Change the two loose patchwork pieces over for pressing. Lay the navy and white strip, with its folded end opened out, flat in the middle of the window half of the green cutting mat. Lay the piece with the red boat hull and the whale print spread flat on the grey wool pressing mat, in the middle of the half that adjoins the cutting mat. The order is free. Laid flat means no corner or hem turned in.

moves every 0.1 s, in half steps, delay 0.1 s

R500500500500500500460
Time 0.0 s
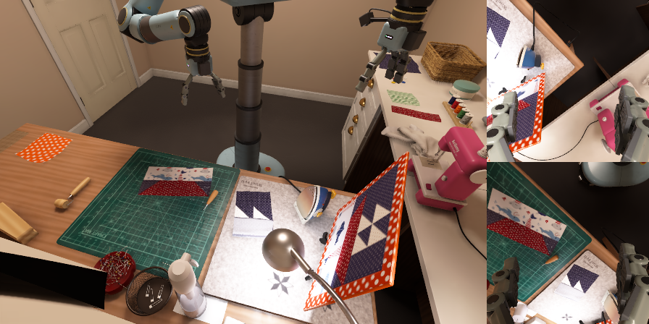C545 R467604427500600500587500550104e407563477 L586573396500600501587500550104e575501473

R504498495500496500460
R512494489499492498460 L500500500499500498500
R512494489498492496460
R506496495499496498460 L500498500
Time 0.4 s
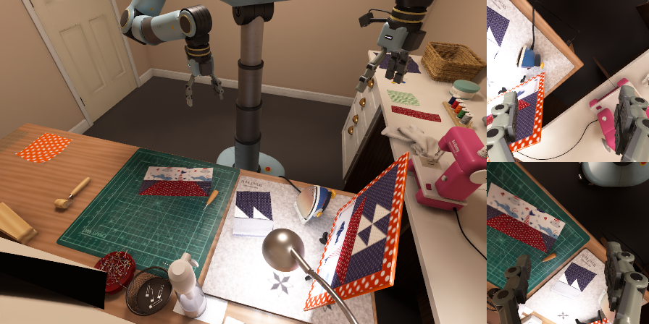C545 R468603426501600500585499553077e409564476 L586573395501600500587499550104e575501473

R500500500500500500466
R501500502
hold
hold
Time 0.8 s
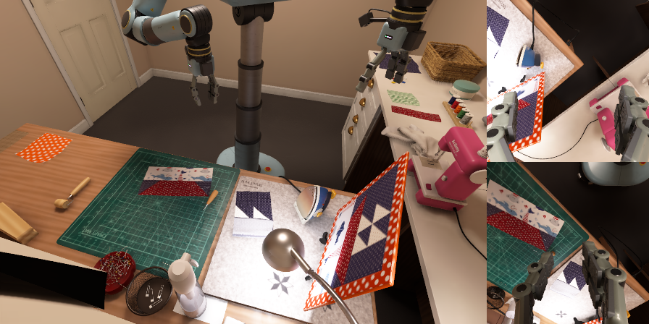C545 R469603425501600500584499554036e410565476 L586573395501600500587499550104e575501473

R500498500500498500500
R506496495499494498500 L507496501
R515494485496490497500 L517492502
R528490472495482496500 L521490502
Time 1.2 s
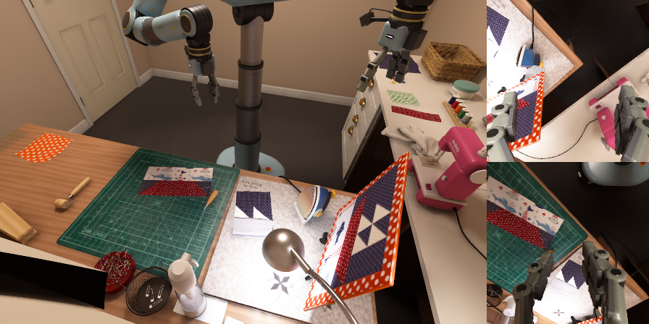C545 R470603424502600499583499556036e411565476 L587573395501600500587499550104e575501473

R540486459495472494500 L520490503
R548484453492468493500 L519490502
R549484452491466491500 L519490502
R549482452489466492500 L519492506
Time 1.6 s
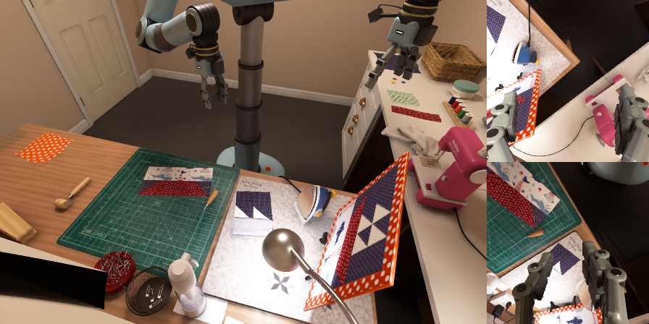C545 R479600415508600496569498572036e421570472 L591571396501600500587499550104e577499473

R549482450487466493500 L519490506
R551482451487466493500 L520490503
R550482449488466495500 L520490503
R550482449489466497500 L518490504
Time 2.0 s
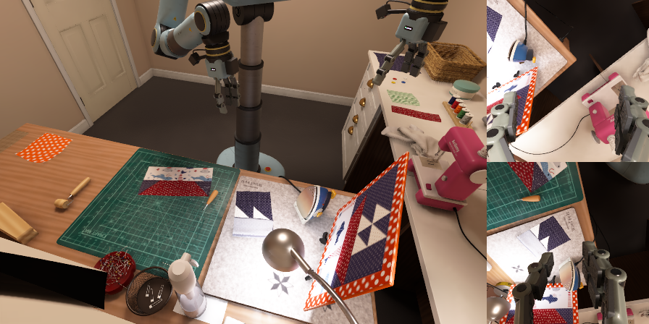C545 R490597404515598491548501588036e434573466 L595569396501600500587499550104e579498473

R550482449487466497500 L518490504
R550482449487466500500 L518490504
R551482451487466500500 L518490504
R549482452487468500500 L520492503
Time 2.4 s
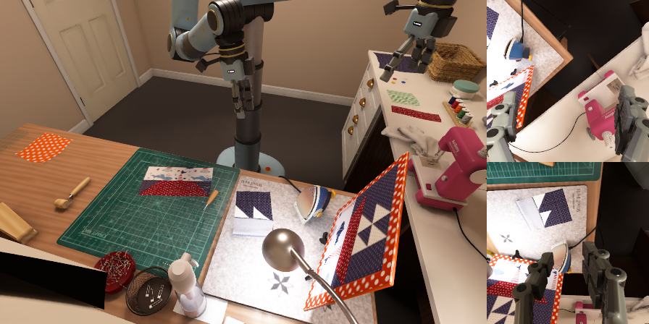C545 R501593393519597487523508597036e449574460 L599567397501600500587499550104e582497474

R544484455487472500500 L520490503
R533488467491478500500 L519490506
R519492481493486499500 L516490505
R507494492 L508494503
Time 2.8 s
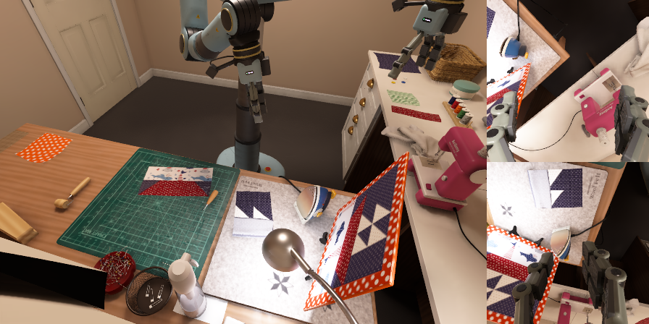C545 R510590384522596484504515599036e461571454 L604565398501600500587499550104e584497474

hold
hold
L501498502
hold
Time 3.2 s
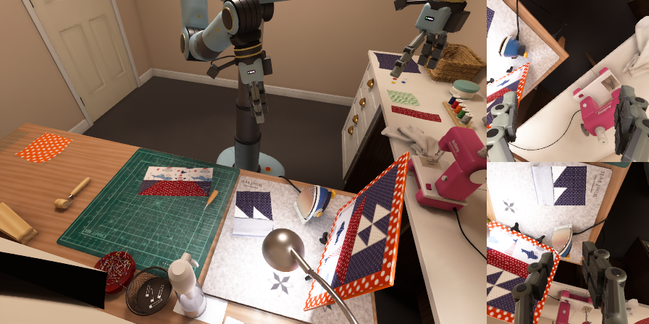C545 R510590384522596483503517599036e462571454 L604565398501600500587499550104e584498474

hold
hold
hold
R501502502 L498502501
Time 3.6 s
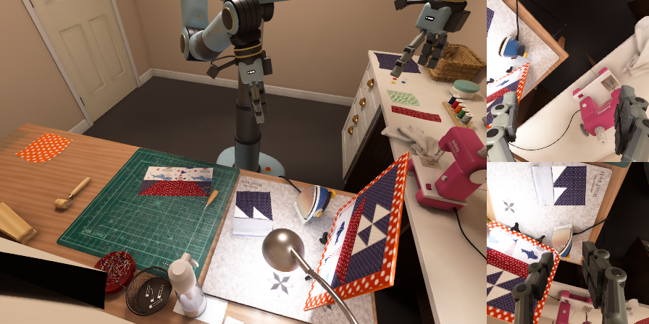C545 R510590384522596483503517599036e462571454 L604565398501600500587499550104e584498474

R501508502e498508501 L498508501e500508500
R500518500e497518499 L500516500e500518500
R498526501e499530498 L500526500e502528499
R500534500e499538498 L500534500e502534499
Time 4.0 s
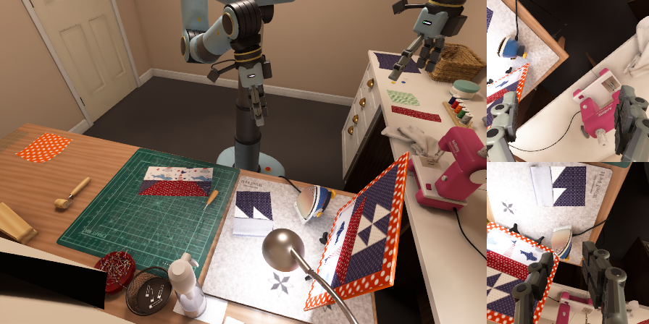C545 R510593384522596483503517599036e462573454 L604567398501600500587499550104e584500474

R500542500e500542500 L500542500e502538499
R501548502e499544503 L500548500e502546499
R501550502e497544504 L501550502e502548499
R500548500e497542504 L501548502e502546499
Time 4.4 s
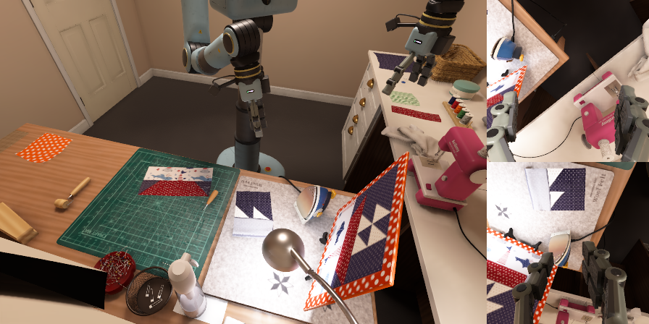C545 R510603384522596483503517599036e461582454 L604578398501600500587499550104e584508474

R500540500e498540501 L500540500e502538499
R499536503e499540498 L498538501e500538500
R499538503e499540498 L498538501e500542500
R500538500e499540498 L500538500e502540499
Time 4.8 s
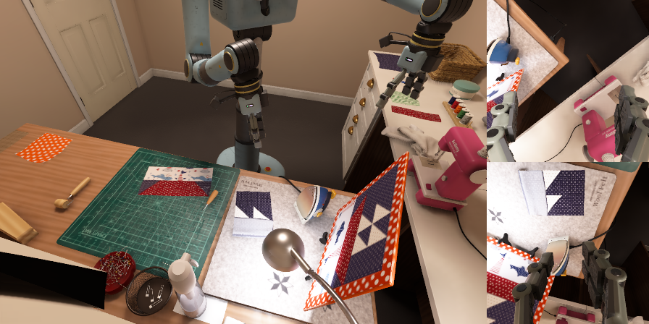C545 R510612384522596483503517599036e461591455 L604587398501600500587499550104e584518474

R500540500e499540498 L500540500e502542499
R500540500e499540498 L500538500e502542499
R499538503e499540498 L500538500e502540499
R499534503e499540498 L500536500500500500500e502538499
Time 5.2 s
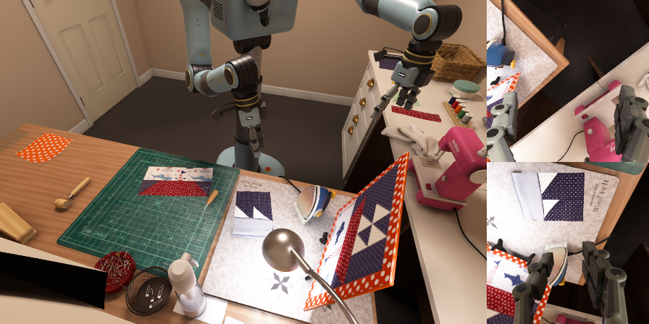C545 R510621384522596483503517599036e461600455 L604596398501600500587499550104e585527474

R500538500e499540498 L499542503501500502500e502544499
R500540500e499540498 L498544501e502544499
R500540500e499542498 L500548500e501548497
R498540501e499542498 L500546500e501548497
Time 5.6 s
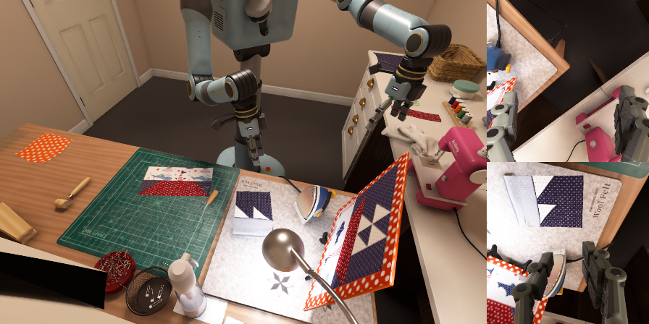C545 R510630384522596483503517599036e461609455 L604606397500600501587500550104e585536474

R498540501e499542498 L499548503503500501500e501548497
R501540502e499542498 L499546503e501544497
R501540502e499542498 L500548500e501546497
R500538500e499542498 L500548500e501548497
